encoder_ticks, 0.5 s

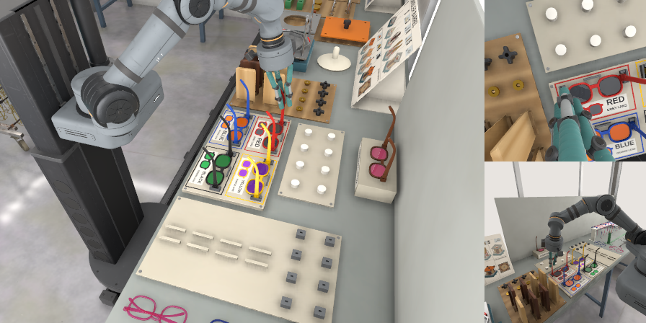R joints 43 -96 46 71 -31 65 14, 526 250 97, 25 0 -97, 46 -88 12, 15. Torso joints 730. Camera 657 -666 768, -20 67 -72, 96 28 0
2542,960,2566,2859,1691,2782,2202,15,730

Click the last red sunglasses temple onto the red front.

2514,984,2521,2856,1679,2840,2173,50,731
